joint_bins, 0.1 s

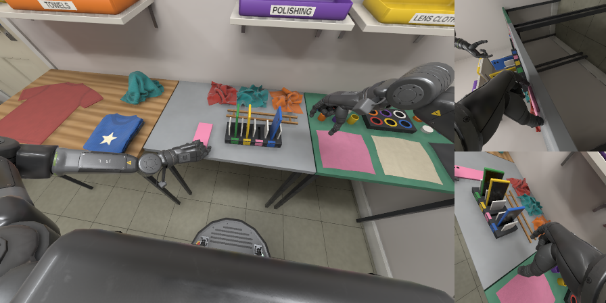R joints 77 65 -68 110 -101 62 -169, 491 -253 171, 0 0 -100, 83 55 0, 50, tips 15 2 125, 15 91 126, 7 44 74, -10 41 66, -21 39 60. L joints 73 66 -118 119 -57 -24 52, 443 190 10, 87 -2 -49, 2 100 0, 57, tips 14 3 124, 15 -96 125, 6 -44 74, -10 -40 66, -22 -39 60. Torso joints 260. Base. Head 8 54. Camera 96 10 555, 52 8 -85, 14 -99 -1

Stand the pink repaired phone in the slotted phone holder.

128 128 128 128 128 128 128 134 128 128 128 128 128 128 128 128 128 128 128 128 128 128 128 128 128 128 128 128 128 128 133 128 128 128 128 128 128 128 128 128 128 128 128 128 128 128 128 128 128 128 128 128
